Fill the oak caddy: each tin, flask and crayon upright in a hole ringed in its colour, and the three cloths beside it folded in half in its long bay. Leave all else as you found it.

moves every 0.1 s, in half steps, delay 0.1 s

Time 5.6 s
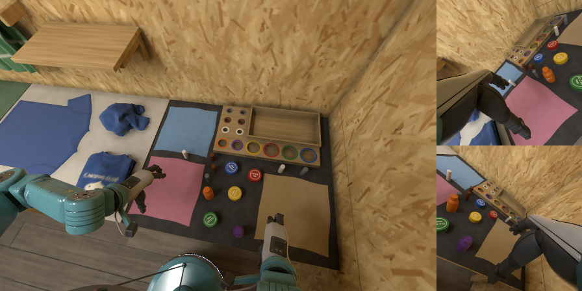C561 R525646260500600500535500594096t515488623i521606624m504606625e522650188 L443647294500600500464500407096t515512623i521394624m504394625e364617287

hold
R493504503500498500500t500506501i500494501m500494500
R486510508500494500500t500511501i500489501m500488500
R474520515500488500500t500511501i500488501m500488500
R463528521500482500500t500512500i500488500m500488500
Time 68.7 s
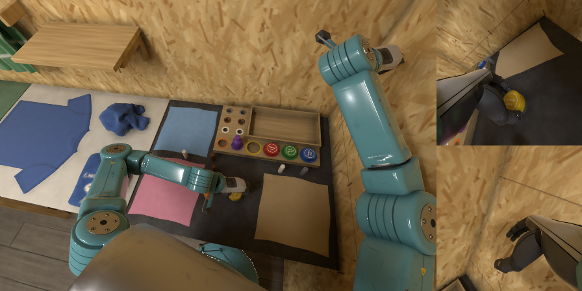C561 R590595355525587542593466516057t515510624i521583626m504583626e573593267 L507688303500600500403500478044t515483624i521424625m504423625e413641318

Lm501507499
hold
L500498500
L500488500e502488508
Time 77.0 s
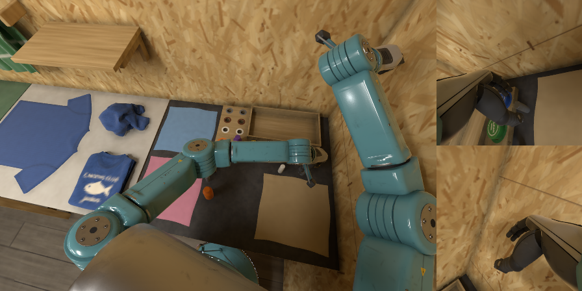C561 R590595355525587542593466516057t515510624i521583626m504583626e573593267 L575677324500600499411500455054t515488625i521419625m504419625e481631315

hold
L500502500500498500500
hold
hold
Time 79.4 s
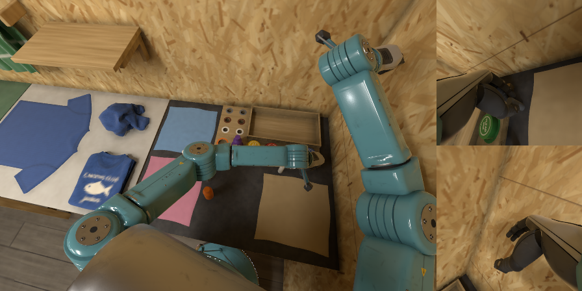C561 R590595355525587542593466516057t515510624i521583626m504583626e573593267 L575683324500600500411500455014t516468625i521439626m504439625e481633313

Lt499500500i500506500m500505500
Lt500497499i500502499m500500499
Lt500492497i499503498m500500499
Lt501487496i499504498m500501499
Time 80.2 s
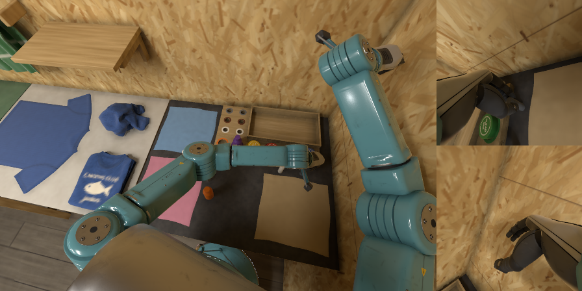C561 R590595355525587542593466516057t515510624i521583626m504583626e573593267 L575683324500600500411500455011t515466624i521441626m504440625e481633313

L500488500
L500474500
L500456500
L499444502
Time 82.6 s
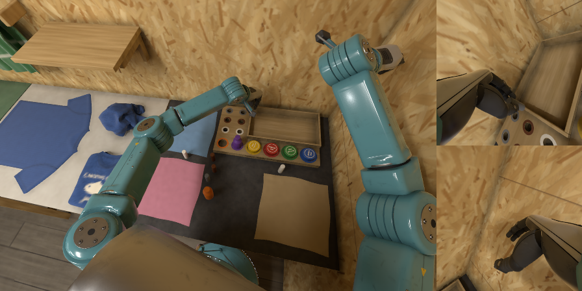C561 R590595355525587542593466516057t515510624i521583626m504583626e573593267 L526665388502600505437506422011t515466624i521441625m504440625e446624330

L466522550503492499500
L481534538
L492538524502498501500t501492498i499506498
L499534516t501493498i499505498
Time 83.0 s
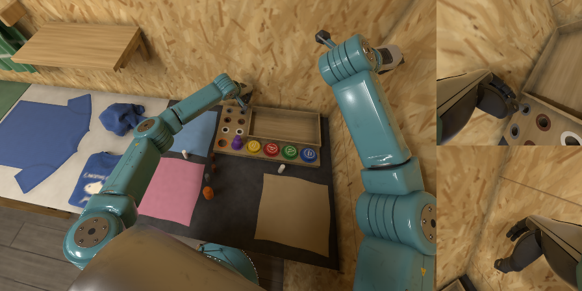C561 R590595355525587542593466516057t515510624i521583626m504583626e573593267 L519671398503600506441507419011t515467624i521441625m504441625e446625330

L502526508
L501518506
hold
hold
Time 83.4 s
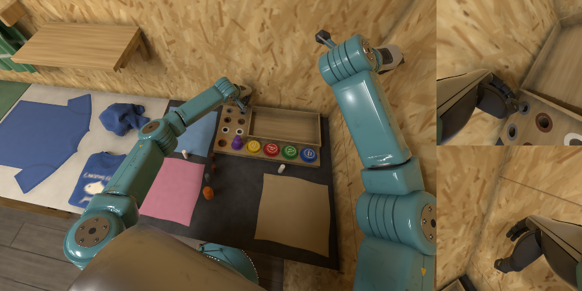C561 R590595355525587542593466516057t515510624i521583626m504583626e573593267 L519676399502600507441507419011t515467624i521441625m504441624e449627329

hold
L500502500498500499500
L502504501496500500500
L502504501494500501500
L503502502494500501500
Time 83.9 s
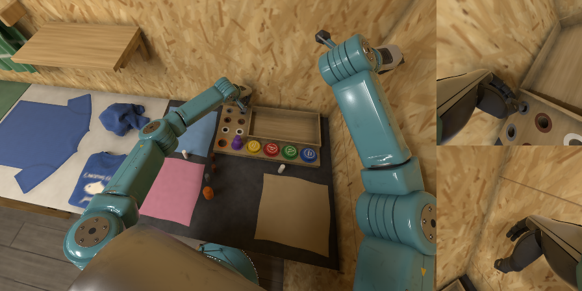C561 R590595355525587542593466516057t515510624i521583626m504583626e573593267 L520676399503600505441506419011t515467624i521441625m504441624e450626329

L502508501494500501500
L502512501
L500516500
L500516500
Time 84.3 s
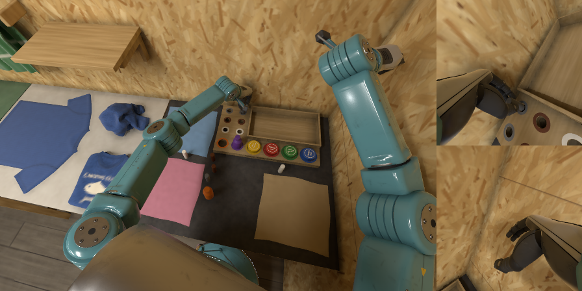C561 R590595355525587542593466516057t515510624i521583626m504583626e573593267 L520678400502600502441502419011t515467624i521441625m504441624e453626329

L500516500
L500514500
L501512498
L500508500
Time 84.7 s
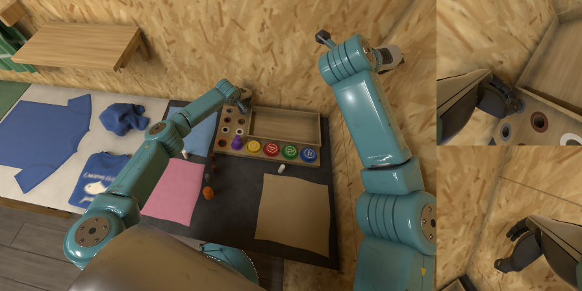C561 R590595355525587542593466516057t515510624i521583626m504583626e573593267 L520681399502600502441502419011t515467624i521441625m504441624e454627328

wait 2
Lt501494499i500504499m500502500
Lt500498500i500501500m500501500
Lt500501500i500499500m500499500
Lt500501500i500499500
Lt500502500i500498500m500498500
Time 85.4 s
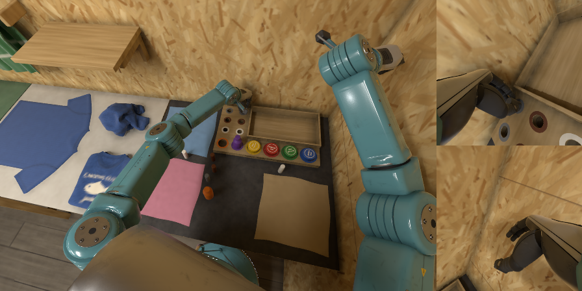C561 R590595355525587542593466516057t515510624i521583626m504583626e573593267 L520682399502600502441502419013t515468625i521440625m504440625e454627328

Lt500502500i500497500m500497500
Lt500504500i500496500m500496500
Lt500503500i500496500
Lm500498500
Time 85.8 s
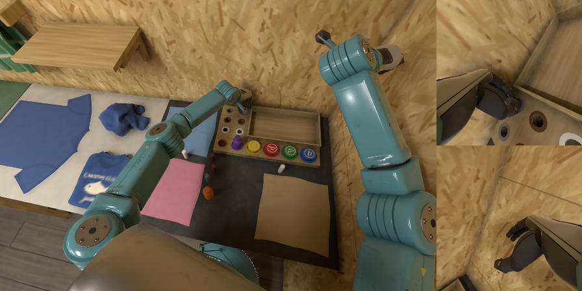C561 R590595355525587542593466516057t515510624i521583626m504583626e573593267 L520682399502600502441502419020t515472625i521436625m504437625e454628328

Lm500498501
Lm500497501
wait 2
L502488501
L502474501m500497500
L500456500
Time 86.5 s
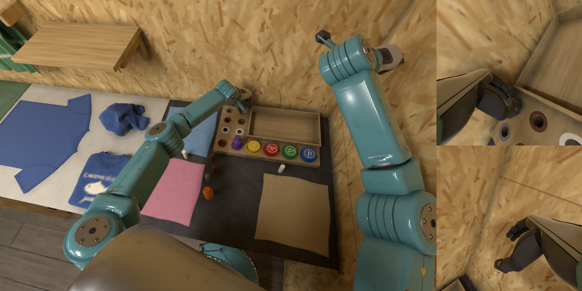C561 R590595355525587542593466516057t515510624i521583626m504583626e573593267 L520680399502600502441502419022t515472624i521435625m504435625e454627328

L497446498m500497500
L484448480500508500500e451482514
L467458458499516502500
L451476439496520502500m500501500
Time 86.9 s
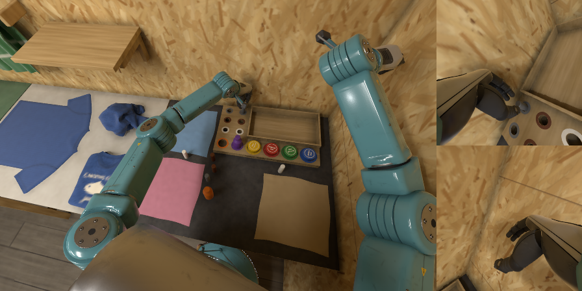C561 R590595355525587542593466516057t515510624i521583626m504583626e573593267 L517669395501600502437503422024t515472625i521434625m504433625e444624331

L443488429497524501500
L443494426497526501500
L441496425496528502500
L444496424496528502500
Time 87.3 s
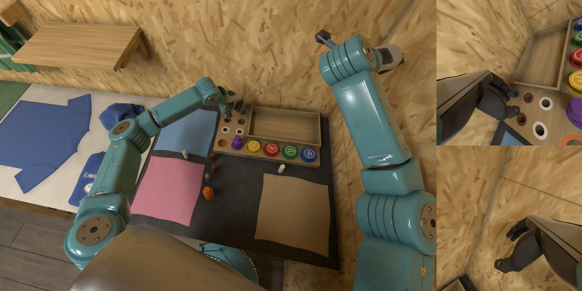C561 R590595355525587542593466516057t515510624i521583626m504583626e573593267 L505667380501600501424501435023t515472625i521434625m504434625e423626329

L445496423497528501500
L450498419497528501500
L456502416497528501500e431484475
L463504413497528501500
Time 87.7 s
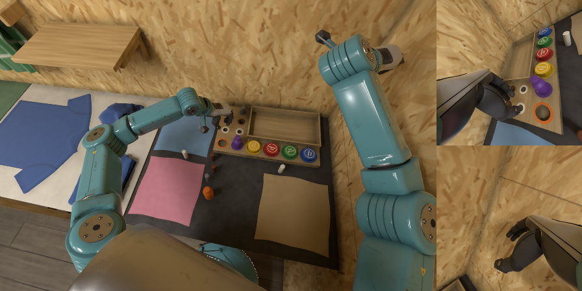C561 R590595355525587542593466516057t515510624i521583626m504583626e573593267 L494667363500600501413501452023t515472625i521434625m504434625e406624323

L468506411497528501500
L471508411497528501500
L472510409497528501500
L472508409497528501500
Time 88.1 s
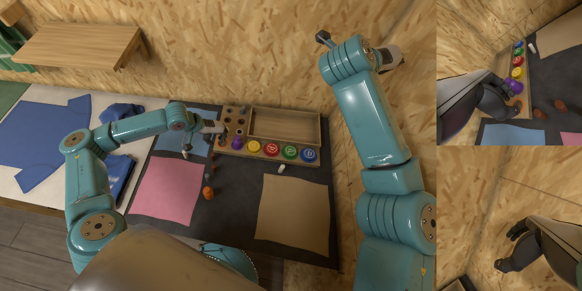C561 R590595355525587542593466516057t515510624i521583626m504583626e573593267 L489668347500600501405500468023t515472625i521434625m504434625e398622319

L474508410497528501500
L475508416497528501500
L477508424500524500500
L480512438500520500500
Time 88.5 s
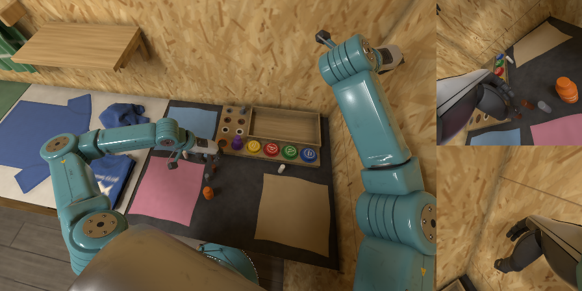C561 R590595355525587542593466516057t515510624i521583626m504583626e573593267 L483670327500600501401500489023t515472625i521434625m504434625e388618312

L484518450497516501500
L490524468497510501500
L495528482500506500500
L497526493
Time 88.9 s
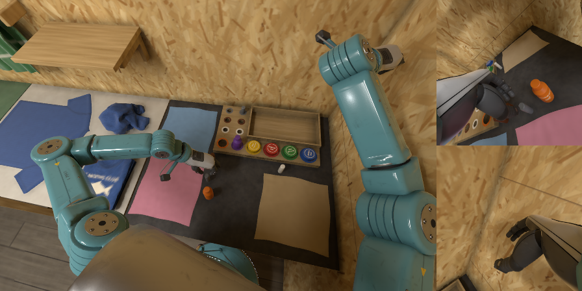C561 R590595355525587542593466516057t515510624i521583626m504583626e573593267 L480674319500600500400500497023t515472625i521434625m504434625e385618310

L501518498
hold
L500502500
hold
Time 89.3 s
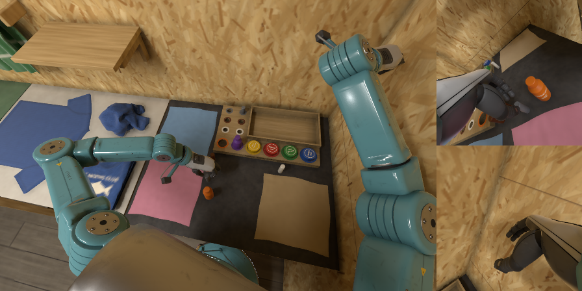C561 R590595355525587542593466516057t515510624i521583626m504583626e573593267 L480677319500600500400500498023t515472625i521434625m504434625e386618310

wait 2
L500502500t500505500i500495500m500496500
L500506500
L500512500
L500516500t500501500
L500518500
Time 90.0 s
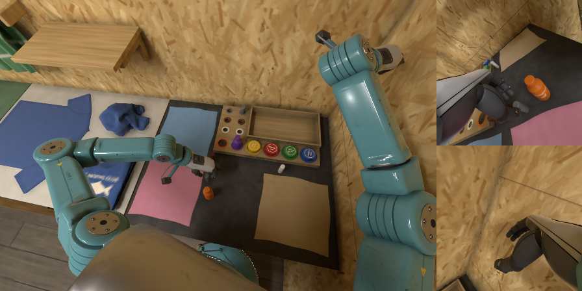C561 R590595355525587542593466516057t515510624i521583626m504583626e573593267 L480678319500600500400500498032t515477625i521430625m504430625e386619310

L499520502
L499518502
L500514500
L500510500
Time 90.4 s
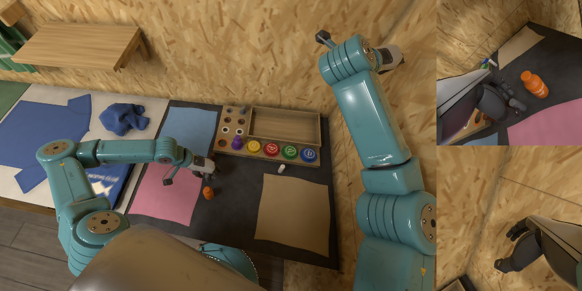C561 R590595355525587542593466516057t515510624i521583626m504583626e573593267 L480682319500600500400500498032t515477625i521430625m504430625e386621310

L500506500
L500504500
hold
hold
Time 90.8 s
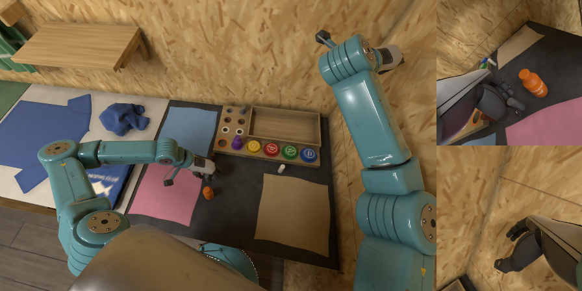C561 R590595355525587542593466516057t515510624i521583626m504583626e573593267 L480684319500600500400500498032t515477625i521430625m504430625e386621310

hold
Lt500494500i500505500m500505500
hold
Lt500494500i500506500m500505500
Lt500495500i500506500m500505500
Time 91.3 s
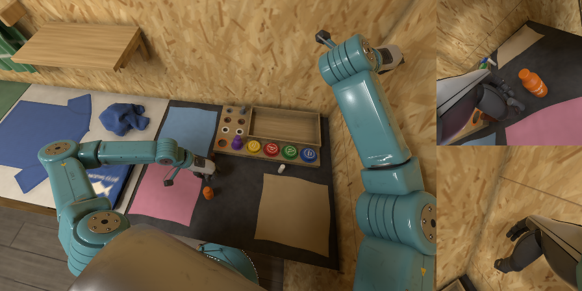C561 R590595355525587542593466516057t515510624i521583626m504583626e573593267 L480684319500600500400500498022t515471625i521434626m504435625e386621310

Lt500496500i500506500m500505500
Lt500495500i500506500m500505500
Lt500495500i500506500m500505500
Lt500500499i500501500m500505500
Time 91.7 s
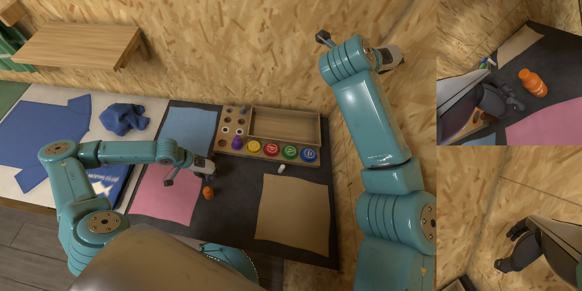C561 R590595355525587542593466516057t515510624i521583626m504583626e573593267 L480684319500600500400500498012t515468625i521440626m504440625e386621310

Lt500497499i500503499m500501500
Lt501492498i500505498m500500499
Lt501488497i500507498m500501499
Lt501490497
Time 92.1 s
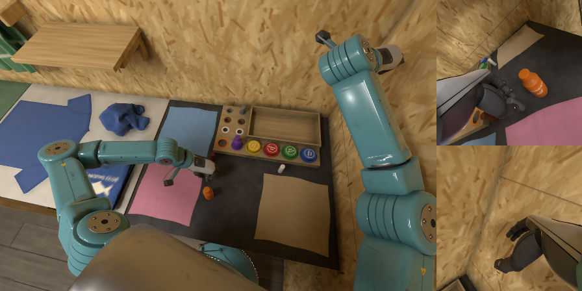C561 R590595355525587542593466516057t515510624i521583626m504583626e573593267 L480684319500600500400500498011t515467625i522441626m504441625e386621310

hold
Lm501503499
hold
hold
L500488500t501491498
